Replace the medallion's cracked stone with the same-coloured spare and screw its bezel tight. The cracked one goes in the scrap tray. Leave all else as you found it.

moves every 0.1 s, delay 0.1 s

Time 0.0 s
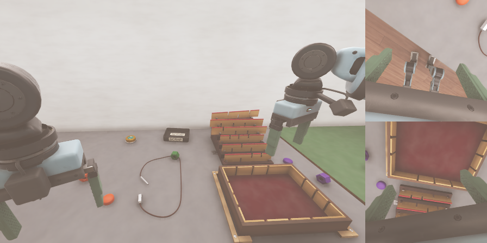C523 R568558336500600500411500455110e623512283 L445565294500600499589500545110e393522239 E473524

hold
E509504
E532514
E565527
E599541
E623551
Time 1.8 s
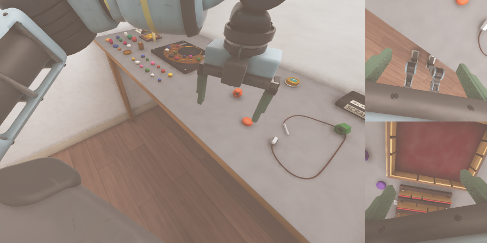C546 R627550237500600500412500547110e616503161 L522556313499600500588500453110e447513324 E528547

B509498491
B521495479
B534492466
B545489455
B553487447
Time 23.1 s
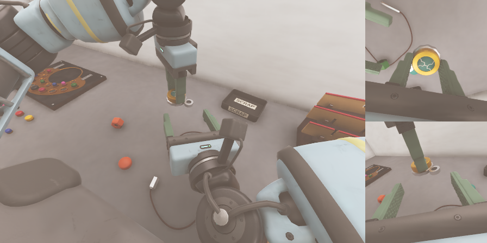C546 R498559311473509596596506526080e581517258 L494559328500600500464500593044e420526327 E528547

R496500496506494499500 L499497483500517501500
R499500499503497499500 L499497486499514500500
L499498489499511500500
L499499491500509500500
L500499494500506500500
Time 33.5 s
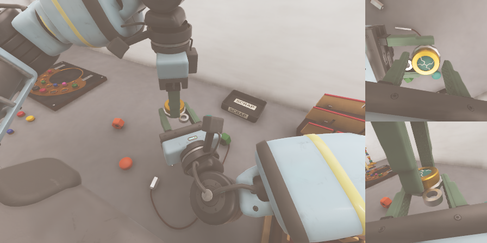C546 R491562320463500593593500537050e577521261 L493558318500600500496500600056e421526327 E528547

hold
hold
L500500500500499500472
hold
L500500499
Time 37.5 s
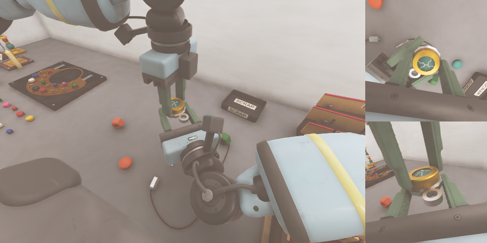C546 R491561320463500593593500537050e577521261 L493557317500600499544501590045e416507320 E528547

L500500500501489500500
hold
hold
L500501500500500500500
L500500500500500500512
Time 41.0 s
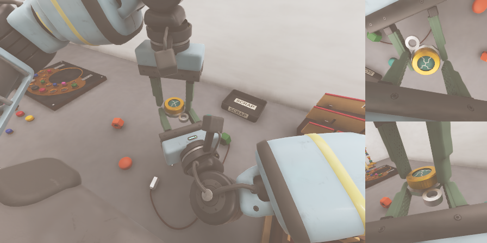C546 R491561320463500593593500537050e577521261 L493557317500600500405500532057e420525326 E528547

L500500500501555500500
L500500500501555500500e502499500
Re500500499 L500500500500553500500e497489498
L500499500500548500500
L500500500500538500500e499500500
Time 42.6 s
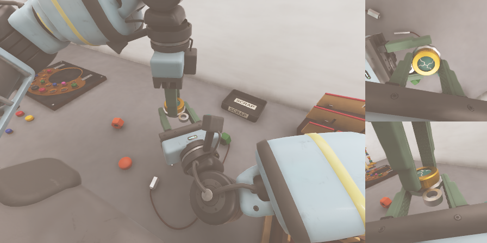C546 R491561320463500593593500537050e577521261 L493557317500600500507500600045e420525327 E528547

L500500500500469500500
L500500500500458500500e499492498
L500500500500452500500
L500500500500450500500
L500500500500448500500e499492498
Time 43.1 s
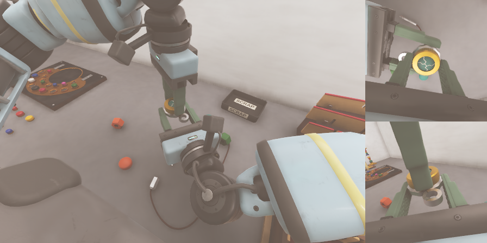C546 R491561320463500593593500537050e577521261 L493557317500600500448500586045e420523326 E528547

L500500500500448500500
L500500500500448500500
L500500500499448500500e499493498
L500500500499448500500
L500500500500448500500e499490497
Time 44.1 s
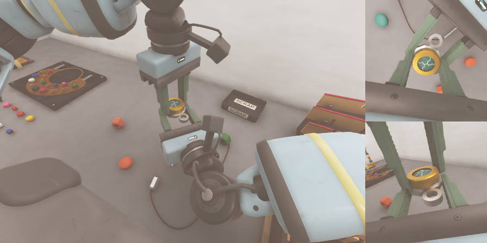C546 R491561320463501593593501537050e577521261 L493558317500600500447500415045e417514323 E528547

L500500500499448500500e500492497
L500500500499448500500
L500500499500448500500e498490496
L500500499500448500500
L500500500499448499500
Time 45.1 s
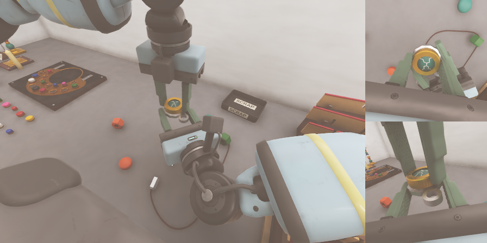C546 R491561320463500593593500537050e577521261 L493557317500600500596500472045e417509321 E528547

L500499500499448499500
L500499500500448499500e500501500
L500498500500448500500
L500498500500449500500
L500498500500452499500
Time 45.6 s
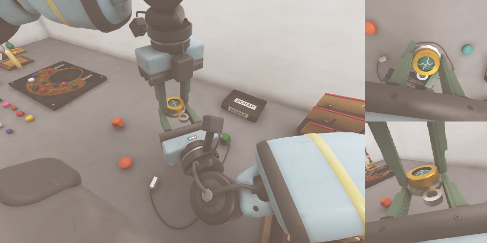C546 R491561320463500593593500537050e577521261 L493557317500600500577500564045e417509321 E528547

L500499499500461499500e498492496
L500500500499471500500e499479490
L500500500500482500500e499476488
L500499500
L500500500500499500500
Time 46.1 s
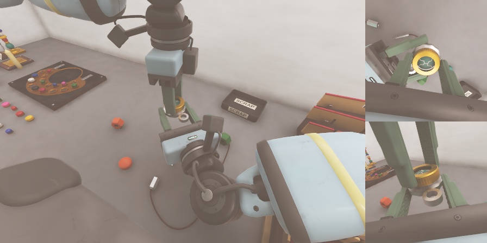C546 R491561320463500593593500537050e577521261 L493556317500600500523500597045e416501317 E528547

hold
hold
L500497499
L500494499
L500488500
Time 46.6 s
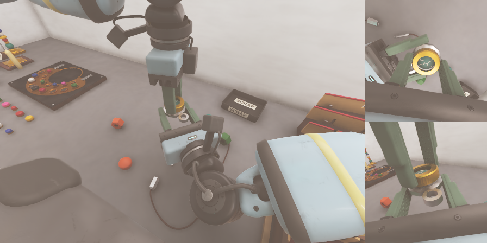C546 R491561320463500593593500537050e577521261 L493556317500600500522500598045e416500317 E528547

L500484501e501501501
L504489510500501500500e505510507
L509499525500502500500e511516511
L514512536500503500500
L516523540500503500500
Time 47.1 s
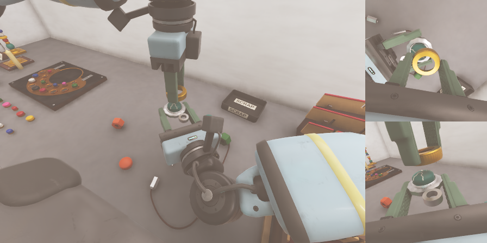C546 R491561320463500593593500537050e577521261 L495551322500600500523500597045e419504319 E528547

L516530540500502500500
L515533539501502500500
L514537537501503500500
L513540533501503499500e517518507
L510540525501503499500
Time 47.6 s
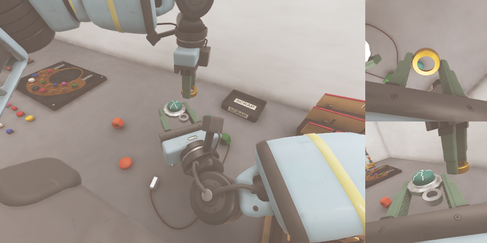C546 R491561320463500593593500537050e577521261 L504569345499600499528501596045e431516325 E528547

L506538516501503500500
L503531508
L501521503
L501512501500500499500
L500508500
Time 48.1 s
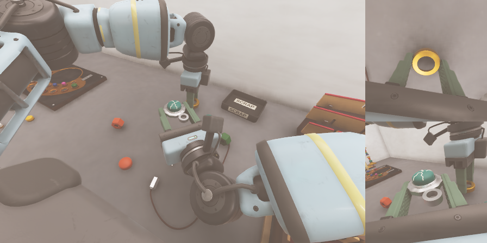C546 R491561320463500593593500537050e577521261 L506585351500600500531500595045e434522327 E528547

hold
L500501500
hold
hold
L500501500500500500512
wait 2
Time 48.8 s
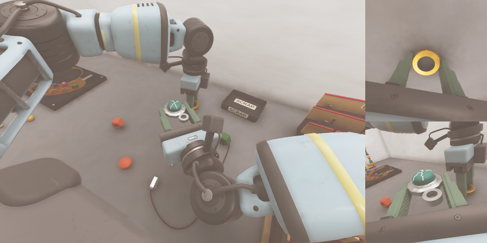C546 R491561320463500593593500537050e577521261 L506587351500600500531500595050e433524327 E528547

hold
L500498500
L500494500
L500488500
L500483499
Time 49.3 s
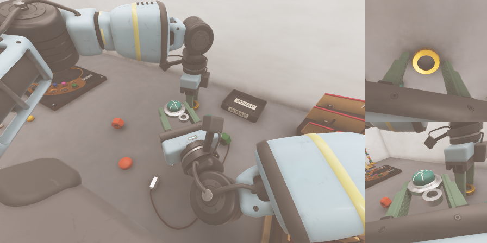C546 R491561320463500593593500537050e577521261 L506586351500600500531500595057e433523327 E528547

L499478498500501500500e499487497
L498471494500505500500e497484496
L495464488500509500500e494481495
L492460479500510500500
L488462471500509501500
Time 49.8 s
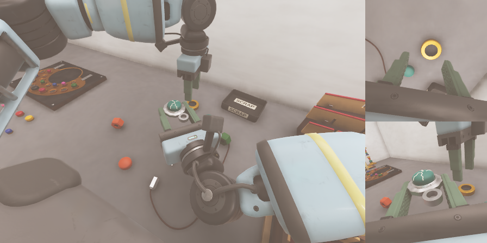C546 R491561320463500593593500537050e577521261 L505570347500600500540500592057e431516325 E528547

L486466465500509501500
L485470461500510500500
L484474458500510500500
L484481459500510500500e483488492
L485491463499509501500
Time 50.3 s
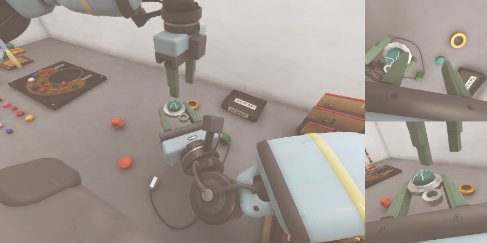C546 R491561320463500593593500537050e577521261 L497553327500600501556499583057e422508322 E528547

L489501470499508501500
L494510484
L499514495
L500512500
L500507501
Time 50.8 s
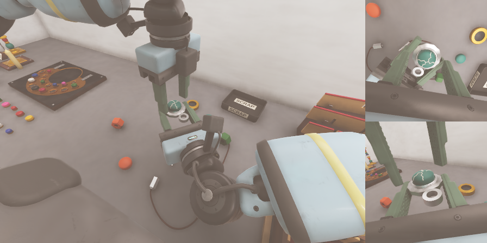C546 R491561320463500593593500537050e577521260 L493556317500600500563500578057e417507321 E528547

L500503500
hold
hold
L500500500500501500460
L500500500500501500460
L500500500500500500460
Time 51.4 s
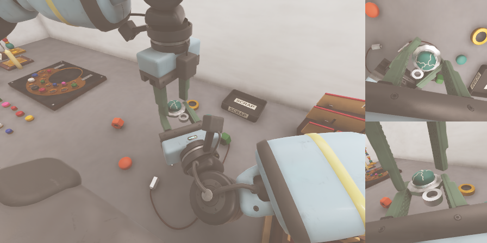C546 R491561320463500593593500537050e577521261 L493557317500600500564500577050e417508321 E528547

L500500500500500500472
hold
hold
hold
L500498500
L500495500
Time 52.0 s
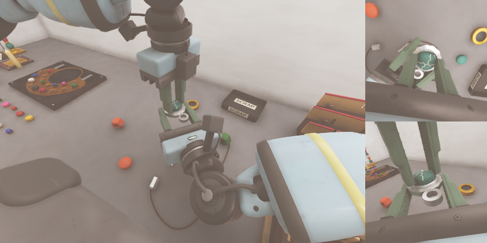C546 R491561320463500593593500537050e577521261 L493557317500600500564500577030e417508321 E528547

L500490500
L501485500
L510486506500504500500
L522491513500509500500e522494502
L533499519500512500500e532497504
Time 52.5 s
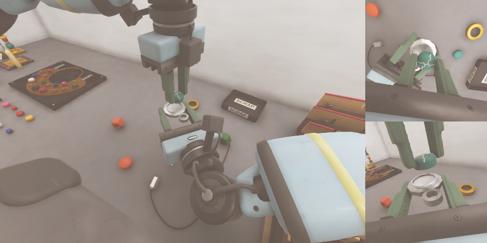C546 R491561320463500593593500537050e577521261 L496551319500600500567500574030e419506321 E528547

L540505523500514500500e539502505
L542510525500514500500
L543512526501513499500
L542513525501513499500
L542515525501514499500
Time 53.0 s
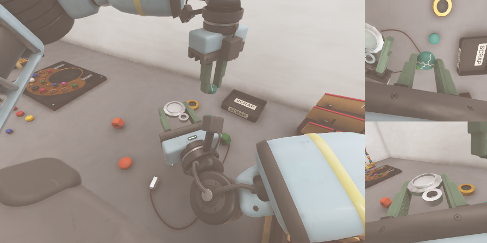C546 R491561320463500593593500537050e577521261 L520556333500600499584501554030e444510323 E528547

L541518525501514500500
L540520524501513500500e546512492
L539523523501513499500
L538525523501514499500
L531530519501514500500
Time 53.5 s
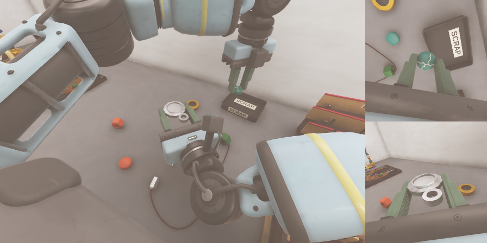C546 R491561320463500593593500537050e577521261 L539566344500600499594500533030e464516320 E528547

L524533514501513500500
L514531509501509499500
L505527504
L501520502
L500515500500500500500
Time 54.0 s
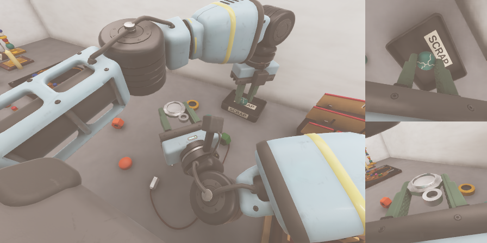C546 R491561320463500593593500537050e577521261 L548582350500600500599500517030e479528315 E528547

L500509500
L500506500
L500503500
hold
L500501500
hold
L500501500500500500513
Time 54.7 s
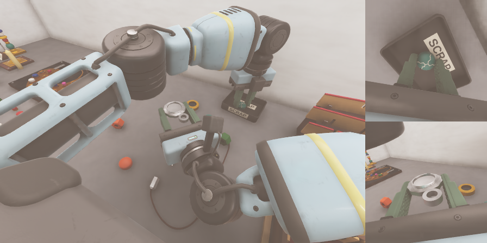C546 R491561320463500593593500537050e577521261 L548586350500600500599500517030e479530315 E528547

hold
L500501500
hold
hold
L500496500
L500490500
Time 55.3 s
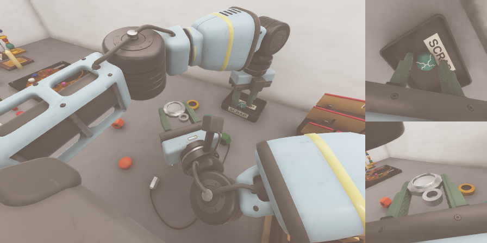C546 R491561320463500593593500537050e577521261 L548586350500600500599500517043e479530315 E528547

L500482500
L500476499e501484496
L494472496500497500500
L485470492500492500500
L474477488499488500500
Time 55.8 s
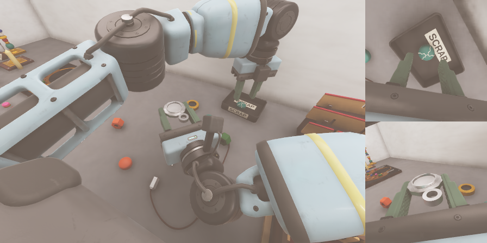C546 R491561320463500593593500537050e577521261 L547576349500600500598500519043e478524315 E528547

L466487484499487500500
L462497481500488500500
L461505480500488500500
L463512482499488500500e457497510
L467518484499488500500
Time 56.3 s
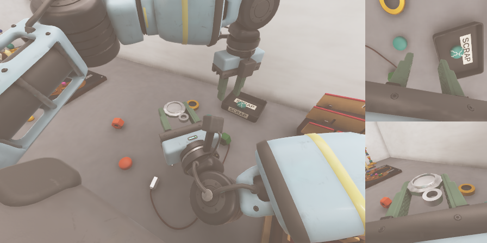C546 R491561320463500593593500537050e577521261 L530570340500600501592499540043e454518324 E528547

L477520488499487500500
L487519493499487501500
L494513497499492501500
L498506499500497500500
hold
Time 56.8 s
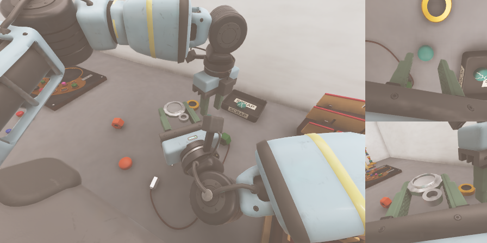C546 R491561320463500593593500537050e577521261 L518579335500600500581500559043e442520326 E528547

hold
L500503500
L500507500
L500512500
L500515500
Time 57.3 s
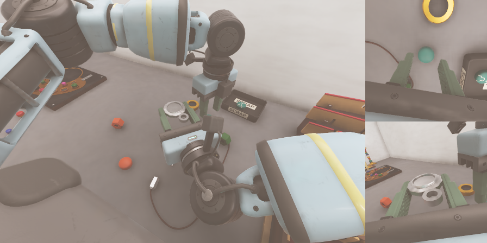C546 R491561320463500593593500537050e577521261 L518581335500600500581500559043e442521327 E528547

L500514500
L501509500
L500504500
hold
hold
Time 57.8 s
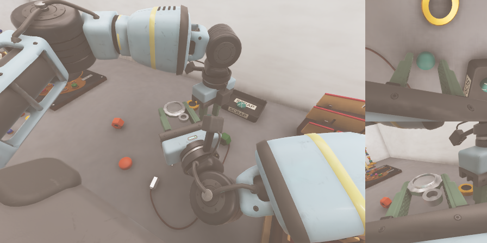C546 R491561320463500593593500537050e577521261 L518586335500600500581500559043e442524327 E528547

hold
L501500500500500500471
hold
L500500499
hold
L500498500
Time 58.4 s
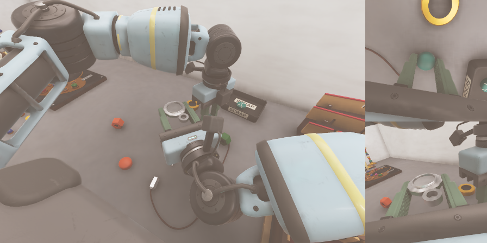C546 R491561320463500593593500537050e577521261 L519586335500600500581500559030e442524327 E528547

L500494500
L500488500
L500482500
L498474499500498500500e498486497
L495467496500493500500e494479495
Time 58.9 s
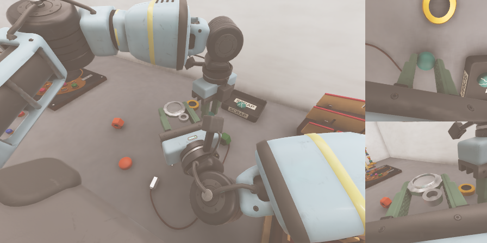C546 R491561320463500593593500537050e577521261 L518581335500600500581500559030e442522327 E528547

L489462492500490500500
L482462488499490500500
L477464484499490500500
L473467481500489501500
L470471478500489501500
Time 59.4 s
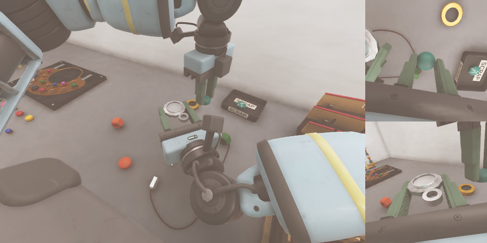C546 R491561320463500593593500537050e577521260 L510560329500600500569500573030e431509323 E528547

L467476476499489500500e468487492
L468485478499490500500e469490492
L473495482500490500500
L483504488500492501500
L493508495499496501500
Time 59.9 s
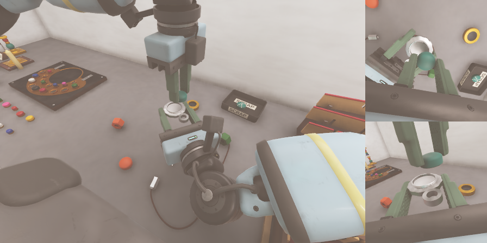C546 R491561320463500593593500537050e577521261 L495552319501600500554499584030e419506320 E528547

L499509499
L500507500
L500503500
hold
hold
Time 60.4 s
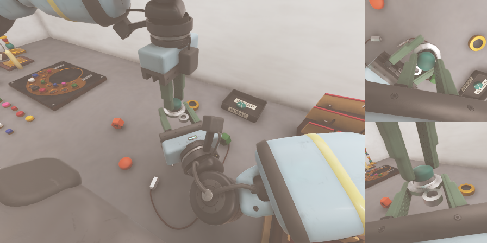C546 R491561320463500593593500537050e577521261 L493555317500600500551501586030e417507321 E528547

L500501501
L499503501
L499504501
L500504500500499500500
L500504500500496500500
L500503500500492500500
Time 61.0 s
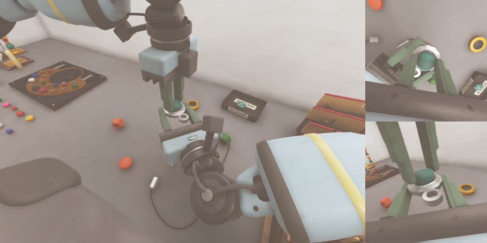C546 R491561320463500593593500537050e577521261 L493557318500600500551501586030e416508321 E528547

L500502500500490500500
L500501500500490500500
L500501500500494500500
hold
L500501500500499500500
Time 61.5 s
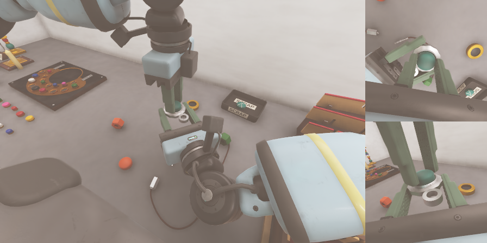C546 R491562320463501593593500537050e577521261 L493557318500600500537500593030e416508321 E528547

hold
hold
L500501500500501500532
hold
L500501500500500500500
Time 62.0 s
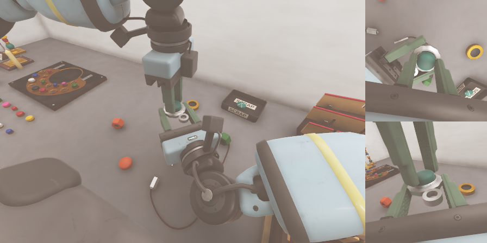C546 R491561320463500593593500537050e577521261 L493557318500600500537500593037e416508321 E528547

hold
L500499500
L500496499
L500491499
L500486500
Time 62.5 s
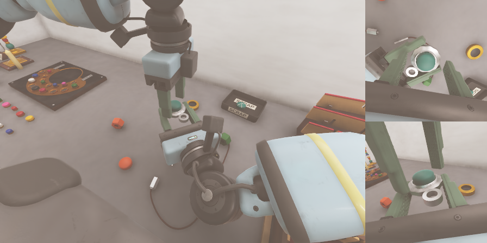C546 R491561320463500593593500537050e577521261 L493557318500600500537500593062e416508321 E528547

L501482502e502490496
L505486513e505493498
L510493526e511499502
L514504536e516504505
L516513540
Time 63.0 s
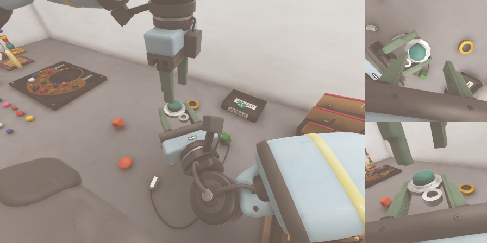C546 R491561320463500593593500537050e577521261 L495550323500600500537500593062e419505320 E528547

L516521539
L515525537
L513530533
L512535529
L509538523e512517506
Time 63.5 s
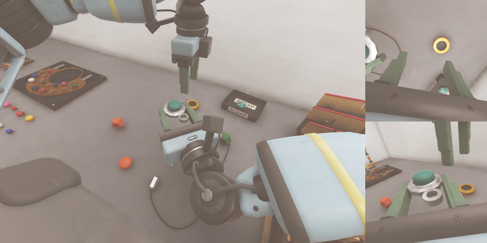C546 R491561320463500593593500537050e577521261 L504563345500600499537501593062e431514325 E528547

L507538517e508514504
L504531510501499499500
L502522504
L500512501
hold
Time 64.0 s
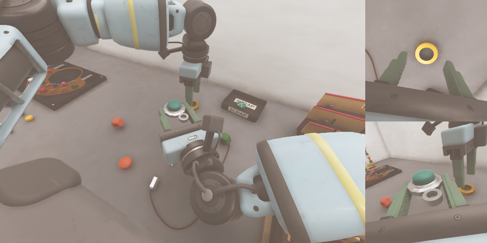C546 R491561320463500593593500537050e577521261 L506579351500600500536500593062e433519326 E528547

hold
hold
L500503500
L499507500
L499512500
L500515501
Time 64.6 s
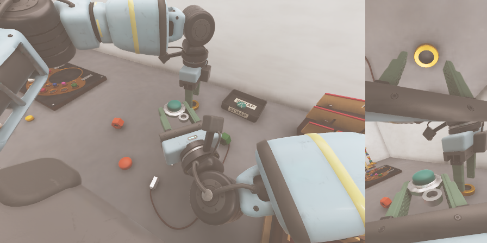C546 R491561320463500593593500537050e577521261 L506582351500600500536500593062e433521327 E528547

L500513501
L500509500
L500505499
hold
hold
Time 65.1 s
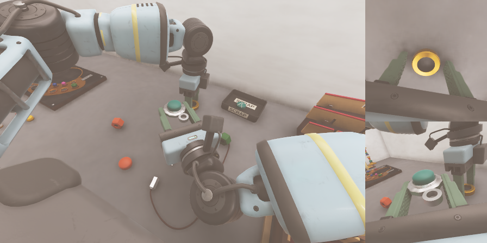C546 R491561320463500593593500537050e577521261 L506587351500600500536500593062e433523327 E528547

L500500500500500500466
hold
hold
hold
L500499500
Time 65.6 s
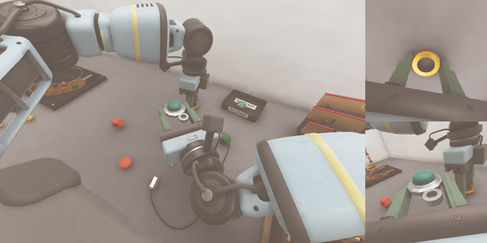C546 R491561320463500593593500537050e577521261 L506587351500600500536500593045e433524327 E528547

L500496500
L500491500
L500484500
L499478499
L498469495e498483496
